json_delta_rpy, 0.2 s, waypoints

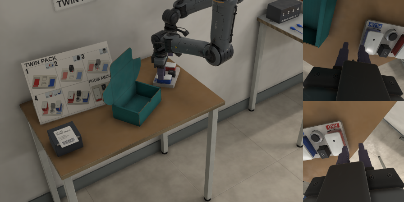R 253 -244 96, 0 2 -100, -18 -98 -2, 26. L 293 -20 95, 0 -2 -100, -18 -98 2, 26. Base. Camera 177 1600 1203, 9 -78 -62, -100 -7 -5

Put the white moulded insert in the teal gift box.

{"right": {"position": {"x": -0.5, "y": -1.5, "z": -14.5}}, "left": {"position": {"x": 0.4, "y": -0.3, "z": -13.5}}}
